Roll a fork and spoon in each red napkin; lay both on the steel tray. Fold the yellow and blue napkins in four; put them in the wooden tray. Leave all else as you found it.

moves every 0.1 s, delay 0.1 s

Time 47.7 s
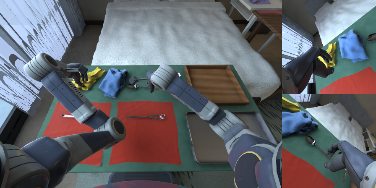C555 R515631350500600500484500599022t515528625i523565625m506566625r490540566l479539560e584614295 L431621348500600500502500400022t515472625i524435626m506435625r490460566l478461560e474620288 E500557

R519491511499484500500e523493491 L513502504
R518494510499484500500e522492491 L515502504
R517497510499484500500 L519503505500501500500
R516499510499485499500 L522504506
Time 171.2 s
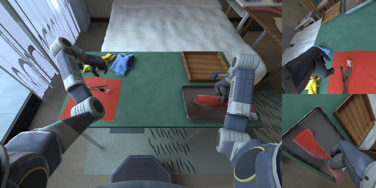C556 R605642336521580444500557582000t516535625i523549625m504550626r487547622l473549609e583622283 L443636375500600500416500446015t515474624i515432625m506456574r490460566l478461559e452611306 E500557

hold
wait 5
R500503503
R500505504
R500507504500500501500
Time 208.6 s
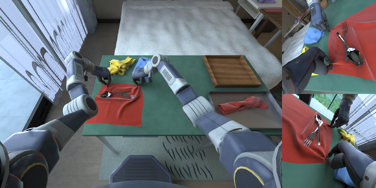C556 R497661375501600500404501528000t513543622i517552623m507545563r490543556l478542551e556611307 L445661377499600499405498468000t515459623i516445624m506455563r490457556l478458551e446609307 E500557

R501495498 L499494499
R501493498 L499493498
R501494498 L499494499
R501495498 L499494499
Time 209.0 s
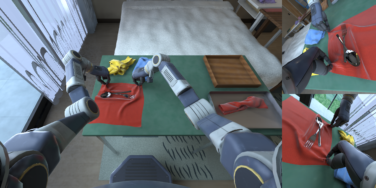C556 R497657373501600500404501528000t513543622i517552623m507545563r490543556l478542551e557613306 L444657375499600499405498468000t515459623i516445624m506455563r490457556l478458551e447611306 E500557

R500496500t502498502i499502502m499499512r501497510l501497509 L499496500
R500499502
Rt502500502i500500501
Rt502500501i500497500m500500502
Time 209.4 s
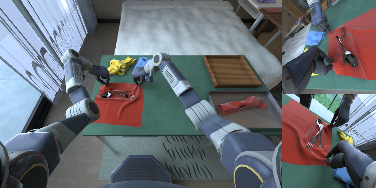C556 R497655372501600500404501528000t514541624i516554626m506544574r491540566l479539559e558613305 L444655373499600499405498468000t515459623i516445624m506455563r490457556l478458551e448612305 E500557

R500502503t502508497i502490496m500500498r500501499l500501499 L500502503
Rt502510496i502489496r500500498l500500498 L500502503
R499503504t501500499i500500499l500500499
Rt501486501i499515501m500500501r500500501l500500501
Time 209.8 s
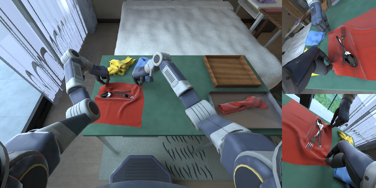C556 R497655372501600500404501528000t514541624i517552625m506544572r491540564l479539558e558613305 L444655373499600499405498468000t515459623i516445624m506455563r490457556l478458551e448612305 E500557

R498502505t501478501i498522501m500500502
hold
R499502505i499510500
R499503505500500501500
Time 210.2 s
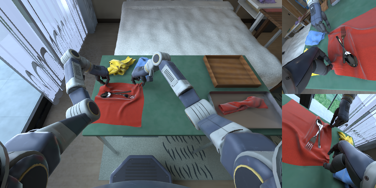C556 R497655373501600500404501528023t515521625i515573626m506544574r491540566l479539559e558613306 L444655373499600499405498468000t515459623i516445624m506455563r490457556l478458551e448612305 E500557

hold
R499503504
R498502505
hold
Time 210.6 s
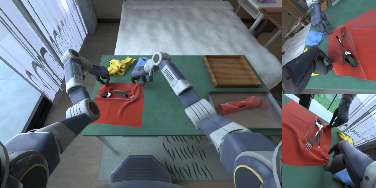C556 R496655373500600500404500528024t515519625i515574626m506544574r491540566l479539559e557612306 L444655373499600499405498468000t515459623i516445624m506455563r490457556l478458551e448612305 E500557

R499503505
R499503505
hold
R499503504
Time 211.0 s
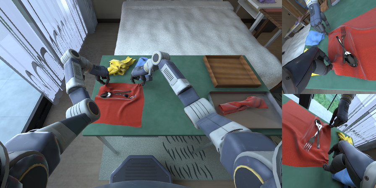C556 R496655374500600500404500528024t515519625i515574626m506544574r491540566l479539559e557612307 L444655373499600499405498468000t515459623i516445624m506455563r490457556l478458551e448612305 E500557

R499503504
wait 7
R499504503
R499505503
R499507504
R499509504
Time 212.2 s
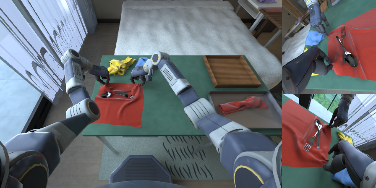C556 R496655374500600500404500528024t515519625i515574626m506544574r491540566l479539559e556612307 L444655373499600499405498468000t515459623i516445624m506455563r490457556l478458551e448612305 E500557

R499510504
R499511504
R499510504
R499510504
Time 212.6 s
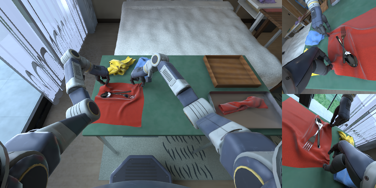C556 R495658374500600500404500528024t515519625i515574626m506544574r491540566l479539559e556612306 L444655373499600499405498468000t515459623i516445624m506455563r490457556l478458551e448612305 E500557

R500508503
R500506503
R500505504
hold
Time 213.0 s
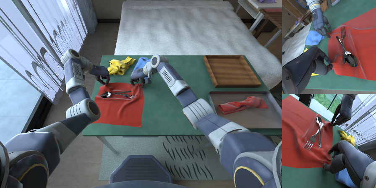C556 R495660374500600500404500528024t515519625i515574626m506544574r491540566l479539559e556612306 L444655373499600499405498468000t515459623i516445624m506455563r490457556l478458551e448612305 E500557

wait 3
R500504504
R499506504
R499506504
R500507504i500501500
hold
